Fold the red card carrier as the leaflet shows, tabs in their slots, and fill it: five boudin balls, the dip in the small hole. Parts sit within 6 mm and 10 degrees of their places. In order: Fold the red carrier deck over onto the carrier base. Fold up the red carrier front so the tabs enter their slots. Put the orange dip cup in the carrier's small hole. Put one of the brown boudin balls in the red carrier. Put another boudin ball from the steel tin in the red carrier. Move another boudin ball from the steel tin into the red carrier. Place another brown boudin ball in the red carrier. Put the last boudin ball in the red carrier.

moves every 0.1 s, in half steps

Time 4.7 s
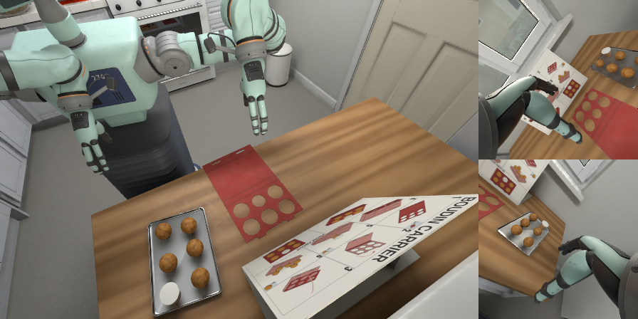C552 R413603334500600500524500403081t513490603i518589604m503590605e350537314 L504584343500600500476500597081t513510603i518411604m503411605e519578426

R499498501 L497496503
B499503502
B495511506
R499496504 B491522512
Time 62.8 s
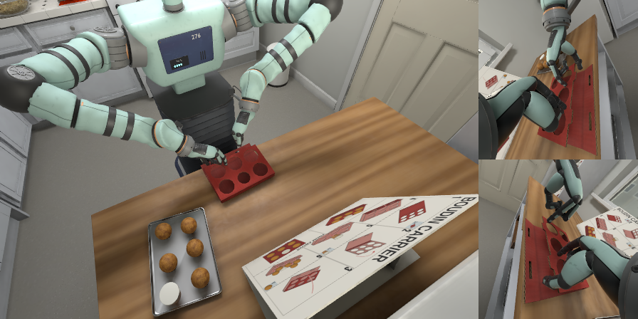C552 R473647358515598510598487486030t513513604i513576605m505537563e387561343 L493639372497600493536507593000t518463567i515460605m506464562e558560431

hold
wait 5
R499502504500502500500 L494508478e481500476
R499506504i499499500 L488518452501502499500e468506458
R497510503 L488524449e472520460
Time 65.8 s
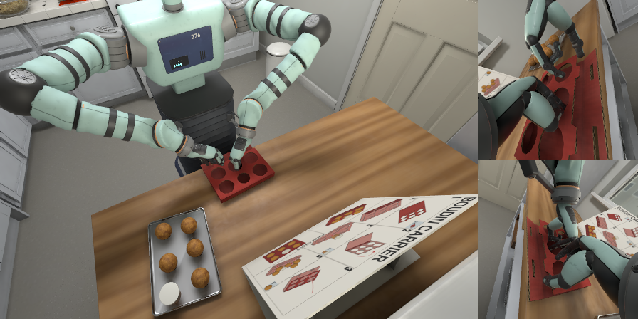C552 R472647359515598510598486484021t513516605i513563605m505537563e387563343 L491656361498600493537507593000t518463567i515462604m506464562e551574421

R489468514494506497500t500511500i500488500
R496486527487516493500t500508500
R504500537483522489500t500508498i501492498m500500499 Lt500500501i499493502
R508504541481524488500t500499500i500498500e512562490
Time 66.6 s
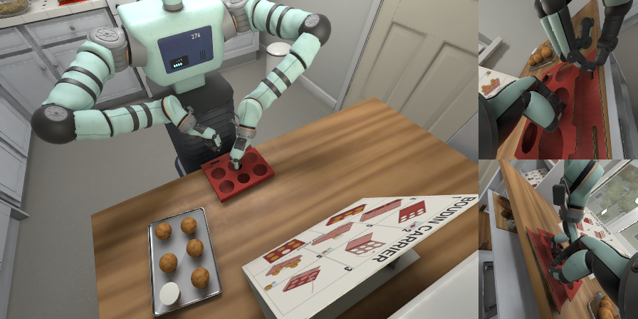C552 R473647374528594480586466461000t513530603i514546604m505536562e391584341 L491656361498600493537507593000t518463568i515461604m506464562e551574421

R509508542480524489500t501511496i502489495m500500498
R509508542480524489500t500501500i500501500m500501500
R506506534484518490500t501508497i501495498m500500499e537592530
R503502517491508495500t499495502i498508503m500500501e519542515
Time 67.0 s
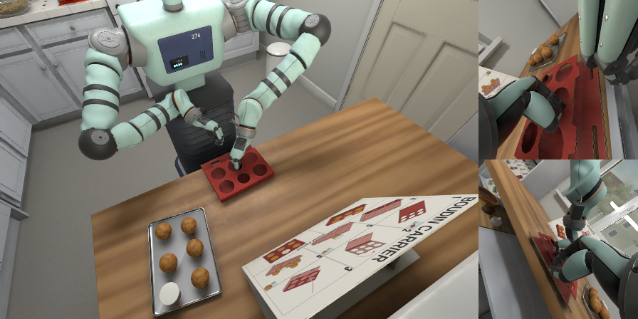C552 R475648381531589465576455453000t513534602i515544603m505537561e401606347 L491656361498600493537507593000t518463568i515461604m506464562e551574421

R500500503t500502500i499500501e504510504
Rt500498501i499503501m500500497
Rt500496501i499504501m500500501
hold
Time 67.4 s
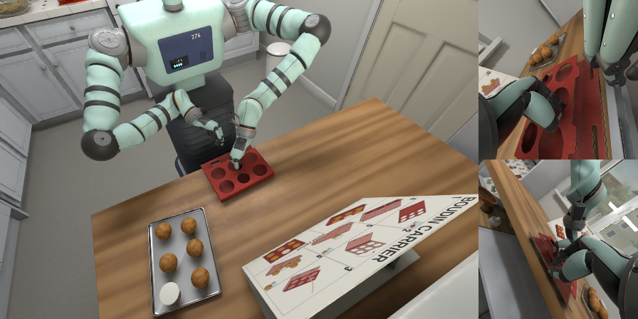C552 R475648381531588464576455454000t513531604i513549605m505537561e401608347 L491656361498600493537507593000t518463568i515461604m506464562e551574421

Rm500500502 Li498492502
R499500499
hold
Li498491502
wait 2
Rt503501501i500504501m500500501
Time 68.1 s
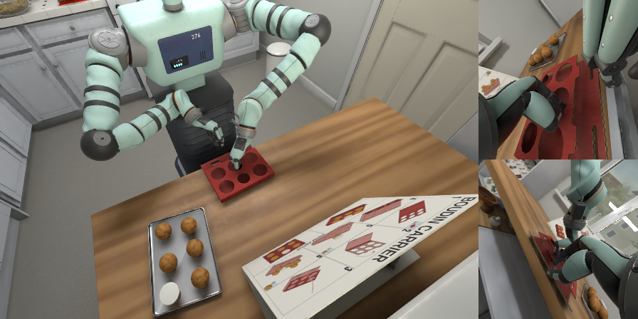C552 R475648381531588464576455454003t513528604i513550605m505537563e401608347 L491656361498600493537507593000t518463568i515461604m506464562e551574421

Rt522510498i499519501m499502514
Rt537525487i500544494m498522537
Rt537538474i508559480m497566536 Li498490502
Rt518544465i508546479m499583511 Li498490502
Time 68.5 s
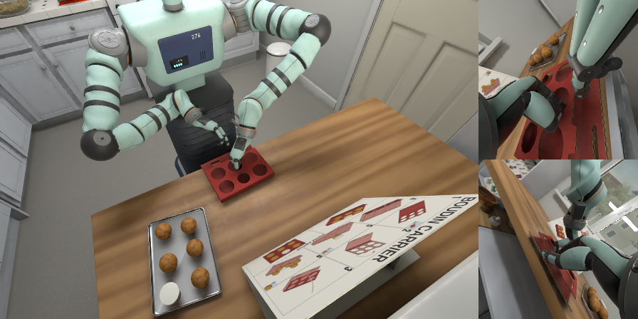C552 R475648381530588464576455454014t550550594i514593601m503561602e401608347 L491656361498600493537507593000t518463568i515461604m506464562e551574421

Rt498537469i507524484m500568484 Li498489502
Rt492522481i504508493 Li498489502
Rt493508495i501499501m501509492 Li498488502
Rt498495505i496484513m500486510 Li498488502
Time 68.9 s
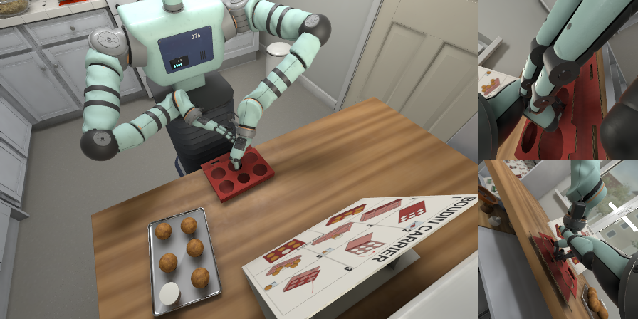C552 R475648381531588464576455454024t551585563i521617586m503627587e401608347 L491656361498600493537507593000t518463568i515461604m506464562e551574421

Rt494482511i493457522m500440516 Li498487502
Rt486471510i494434517m501416488 Li498487502
Rt475464501i497445507m502433463 Li498486502
Rt477470494m502470462 Li498486502
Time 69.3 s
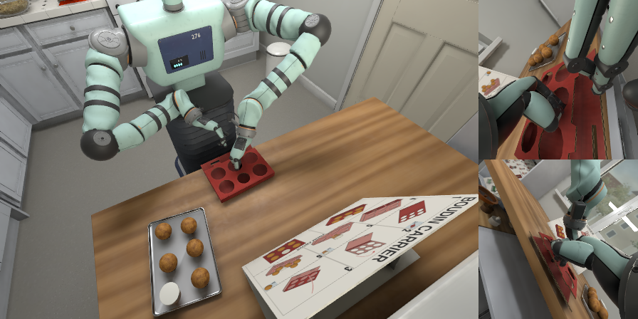C552 R475648381531588464576455454000t535559574i514556608m504543583e401608347 L491656361498600493537507593000t518463568i515460604m506464562e551574421

Rt484479495i501485497 Lt500499500i497485502
Rt492492496m500499493 Li497484503
Rt497497499
R503506497t499499499
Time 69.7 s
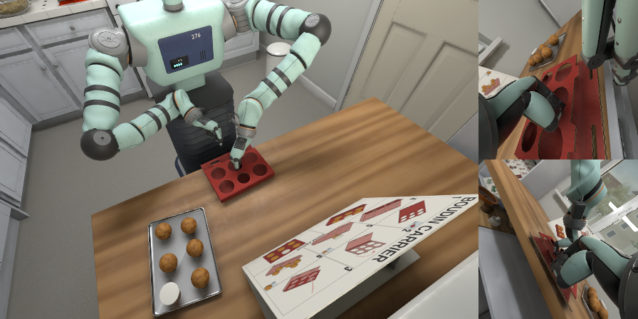C552 R475648381530588464576455454000t520539569i514542605m505537563e401608347 L491656361498600493537507593000t518462568i514460605m506464562e551574421

R508518491t499499499i500498499 L500518500
R511526488t499499499
R512528487t498499499e510496501 Lt500501500
R512522487i500499500e511494500
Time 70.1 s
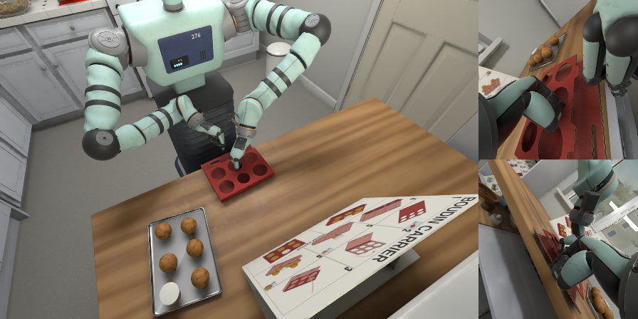C552 R477653379530588464576455454000t519538568i514540604m505537562e402608347 L491656361498600493537507593000t518462568i514460605m506464562e551574421

R510510487i500498500e507492498
R507502487i500499500e504490496
R504500487i500501500e501488496
R505494489e501488496
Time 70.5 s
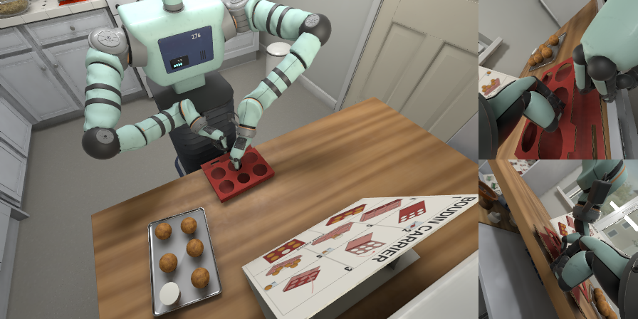C552 R479655376530588464576455454000t517537568i515540604m505537562e403606347 L491656361498600493537507593000t518463567i514460605m506464562e552574421

R504484490e501486496
R505480489i500502501e500482494
R510480484499500499500i499504501e503482494
R509484481494500497500e503484494 Lt501500500
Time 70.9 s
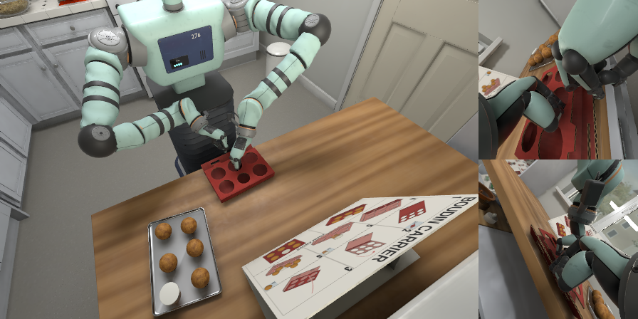C552 R480652374531588464576454454000t517537567i515536603m505537562e403602345 L491656361498600493537507593000t518463567i514460605m506464562e551574421

R511488480493500496500i499506502e503488497
R512492476491502495500i499507503e501492499
R512496473490500493500i498509503e503494500
R514502474491500495500e504494498
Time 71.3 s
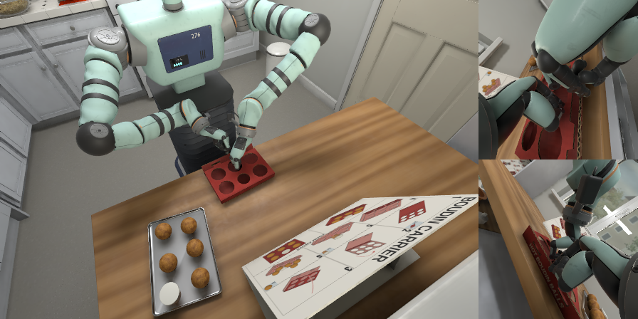C552 R483649370534584459574449457000t517537567i516531601m505537562e404600345 L491656361498600493537507593000t518463567i514458605m506464562e551574421

R513506471493500496500i498512505 Lt499500500i498486502
R512508473494500497500i497513505
R509504481i498513505
R507502484 Li498489501
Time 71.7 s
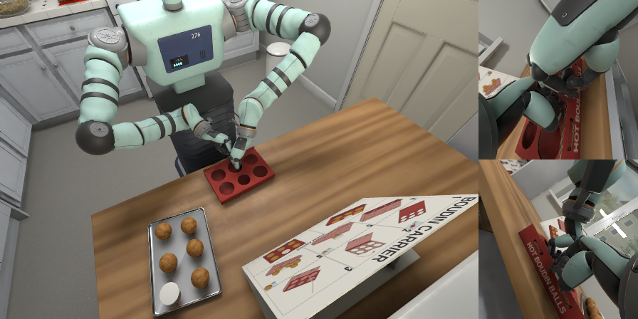C552 R485650367536582455573446459000t517537567i516532601m505537562e404600345 L491656361498600493537508593000t518463567i514455606m506464562e551574421

R508502486i497515505 Li499490501
R507502487i497516505 Li499491501
Ri497517506 Li499492501
Ri497518506 Li499492501
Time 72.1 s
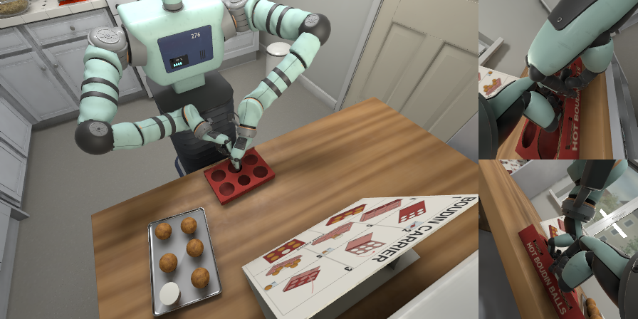C552 R485650366536582456573446459000t517536568i516532601m505537562e404599345 L491656361498600492537508593000t518463567i513454606m506464562e552574421

Ri497519506 Li499493500
Ri496522507 Li499493500
Ri496523507 Li499494500
Ri496524507 Li499494500
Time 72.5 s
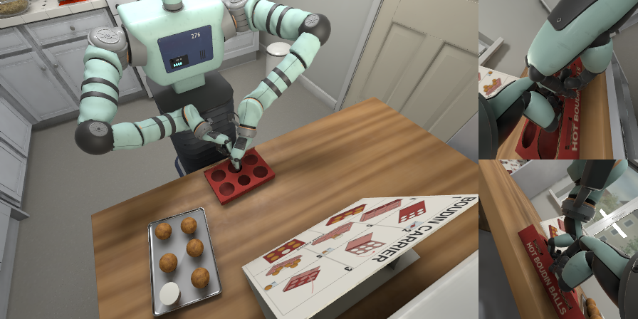C552 R485650366536582455573446459000t517537567i516533601m505537562e404599345 L491656361498600492537508593000t518463567i513454606m506464562e552574421

Ri496525506 Li499495500
Ri495527506 Li499495500
R508500486i495527506 Li499496500
R511500483i495528506
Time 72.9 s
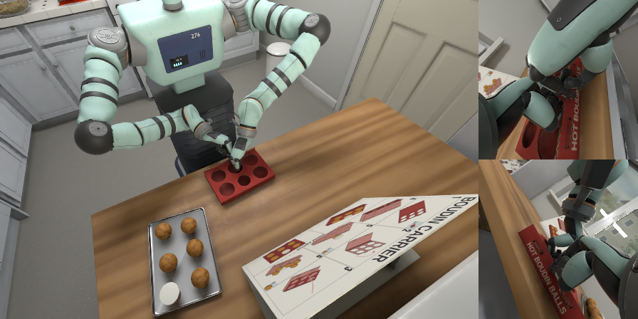C552 R485650365535582456573446459000t517537567i516533602m505537562e404599344 L491656360498600492537508593000t518463567i513453606m506464562e552574421

R511500483 Li500497500
Ri495530506 Li500497500
Ri495531506 L494520506504502501500i500498500
Ri495533506 Li500498500
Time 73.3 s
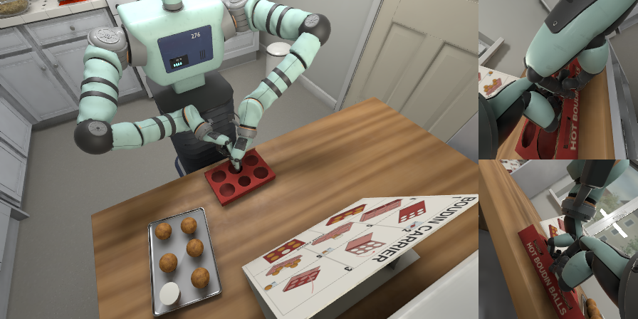C552 R486650365535582456573446459000t517537567i516533601m505537562e404598344 L491656360498600492537508593000t517463567i513453606m506464562e552574421

Li500499499
Ri495534506 Li500499499
Ri495535506 Li500500499
R507502487i494536506 Lt501500500i500500499
R510502484 Li500501499
Ri494537505 Li500501499
Li500502499
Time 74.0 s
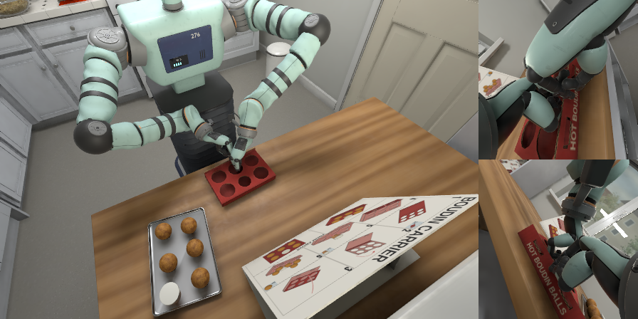C552 R486650365535582456574446459000t517537567i516533601m505537562e404598344 L491656360498600492537508593000t517463567i513453606m506464562e552574421

Ri494538505 L496520507i501502499
Ri494539505 Lt501501501i501503499
R507500487i494539505 Li501503498
R499496499i494540505 Li501504498
R490492510i494540505e497506500 L496516507i501504498
R483480512i494539503e493498499 L496494510i501504498
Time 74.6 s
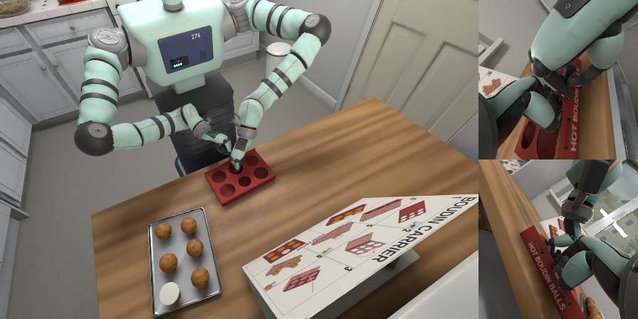C552 R484650367535583456573446459000t517537567i514545606m505537562e404599344 L491655360497600493537508593000t518463568i514455606m506464562e552574421

R478470506e484488496 L496464510i501505498
R473454491i499509500e471464489 L500438506t501500500i500502499
R470440474i500496500e459436485 L506432511499498499500i500499500
R471444458502498507500i502481499 L525442521499486499500t499499500
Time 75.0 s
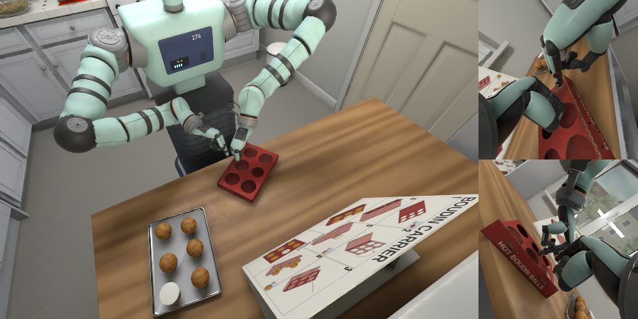C552 R478639362535582456574446459000t517537567i511562608m505537562e397592342 L493644362498600493535508593000t519464568i515462604m506464562e552564423

R472456448505494513500i503481498 L546454530497472497500i500499501
R476468441509490520500i502485498 L560462535497464497500e531476546
R480476434511486527500 L566466538497462497500
R480478434512486531500i501494498 L567466539497464497500i500499501
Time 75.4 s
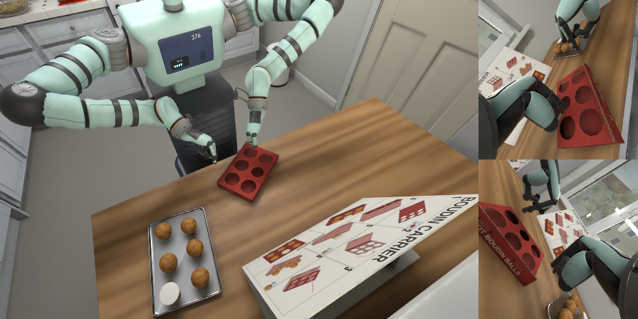C552 R473633348524590463585462463000t517537567i514544606m505537562e385570342 L506636369502599490510510599000t517463568i515461604m506464562e559558434

R479478435513486529500e469412521 L567464539496464496500
R480480434513486529500 L567464542496462496500
R480480434513486529500i500497499 L565468540497464497500
R480480434513484529500 L540478525500476497500
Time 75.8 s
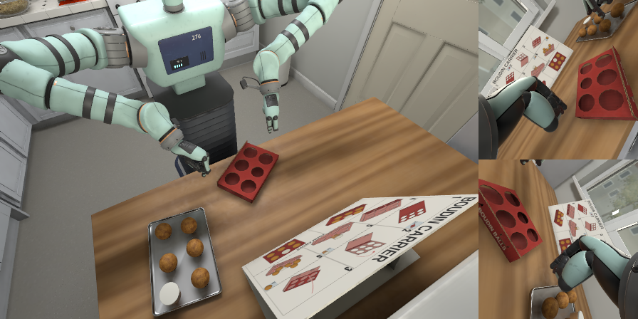C552 R467630334507596475594486470000t517537567i515539604m505537562e380552347 L520629377506599488484513598000t517463568i515461604m506464562e565554447

R482482438513484527500e519458512 L513492510e499488504
R489484459509492517500e541442517 L501498501
R494492486i500501500e541452515
hold
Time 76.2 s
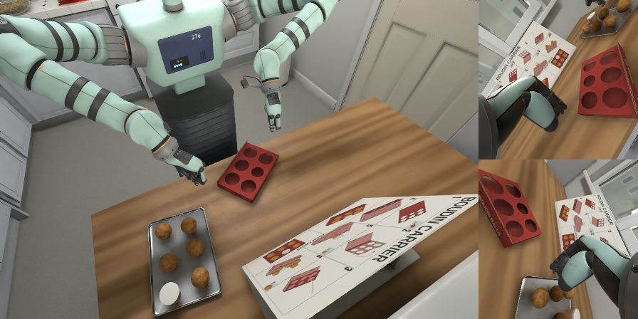C552 R465627326499598480597496475000t517537567i515539604m505537562e385540351 L521628378507599489482512598000t517463568i515461604m506464562e565553448

R499500504499500501500i500500501
hold
Ri500499500 L499498501
hold
Ri500501500
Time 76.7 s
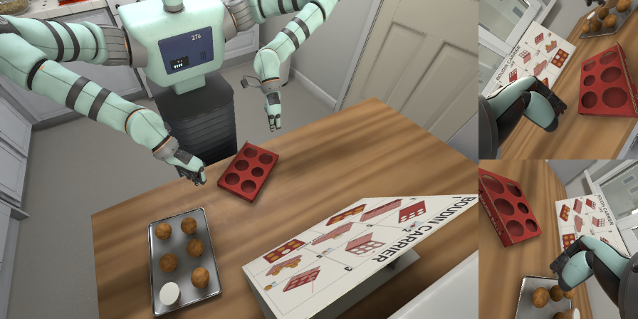C552 R465627326498598479597496475000t517537567i515538604m505537562e385540351 L521628378507599489482512598000t517463568i515461604m506464562e565553448

R499498504i500502501
R499498507i500501501
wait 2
R499498501
hold
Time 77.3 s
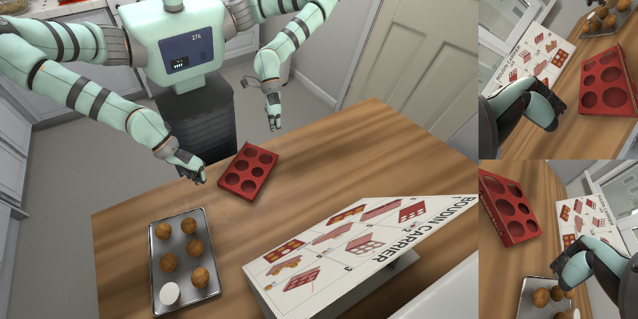C552 R465628327498598479597497475000t517537567i515540604m505537562e385541351 L521628378507599489482512598000t517463568i515461604m506464562e565553448

Rt500500502i499502501
Rt500499513i499513503m500500508
Rt498486531i500530504m499506525
Rt496462534i502539501m499528539
Rt496458522i503537497m499546532
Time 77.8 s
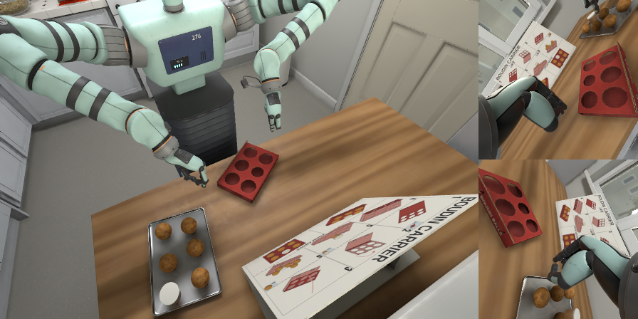C552 R465628327498598479597497475018t515524598i514566608m504544589e385541351 L521628378507599489482512598000t517463568i515461604m506464562e565553448

Rt498466505i503523495m500541516
Rt499483498i502511497m500526503
Rm500513500
hold
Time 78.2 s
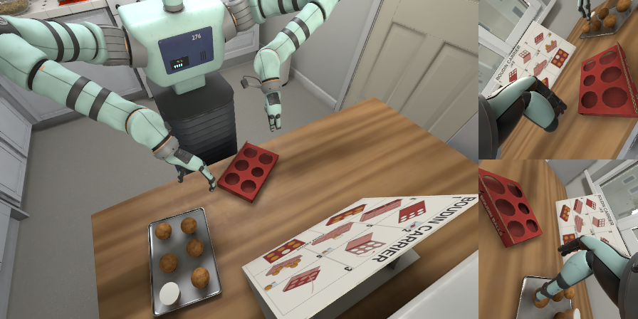C552 R465628327498598479597497475081t513491604i517587605m504587605e385541351 L521628378507599489482512598000t517463568i515461604m506464562e565553448

hold
hold
R492504462500506500500t500508501i500495501m500495500e503516491 L517484519
R486510423500512500500t500510501i500495501m500489500e498532484 L535472539
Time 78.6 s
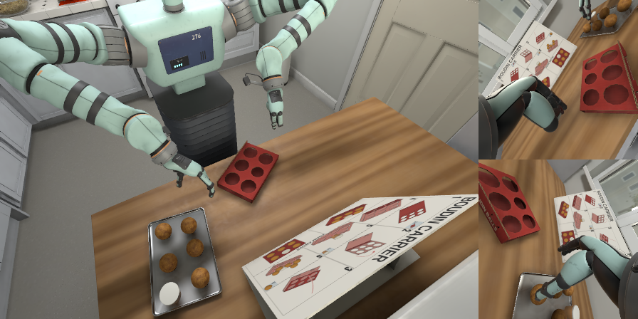C552 R464629321497598480596497472078t513494604i517584606m504586605e385542350 L524626380507599489482512598000t517463568i515461604m506464562e566552451

R484510410500516500500t500507501i500496500m500495500e497538483 L541466544
R482512408499516499500t500503500m500495500e501544482 L541468544
R482514408497516500500i501502499e502544483 L539468543500500500500
R482512408497516500500t500501500i501503499e509548481 L536470540
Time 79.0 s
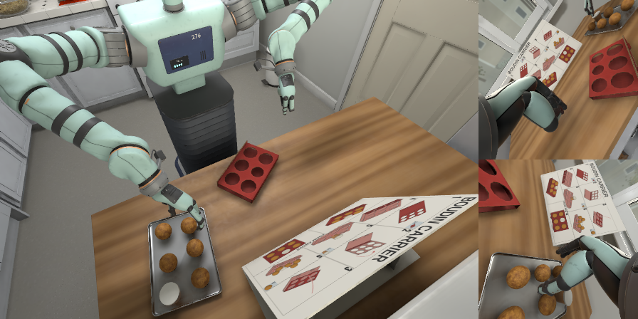C552 R460632301495598480592497461067t513500605i518579607m504580605e384550347 L533620390507599488482513598000t517463568i515461604m506464562e568549469

R481512407499516501500i500503498 L522480526
R482512406499514499500i500504498
R484512407499514499500t500504501i500505499m500499500
R482512406497516500500t500516500i500498500m500495499
